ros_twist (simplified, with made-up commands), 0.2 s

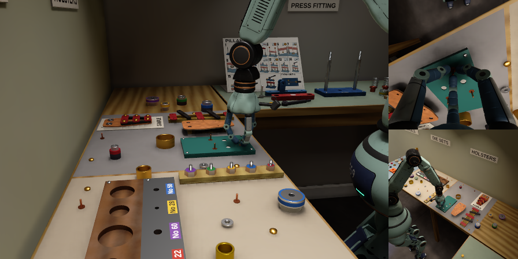R 356 -119 29, 0 0 -100, 64 77 0, 14, tips 0 -15 147, 13 7 146, -14 7 147. Base. Camera 378 782 379, 12 -93 -33, -99 -13 0

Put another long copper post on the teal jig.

twist: {linear: {x: -0.001, y: 0.010, z: 0.050}, angular: {x: 0.00, y: 0.00, z: 0.00}}
gripper: {position: 0.015}
thumb: {thumb_x: 0.000, thumb_y: 0.000, thumb_z: 0.000}
index: {index_x: 0.006, index_y: 0.000, index_z: -0.001}
middle: {middle_x: 0.000, middle_y: 0.000, middle_z: 0.000}
cmd_vel: {linear: {x: 0.000, y: 0.000}, angular: {z: 0.00}}
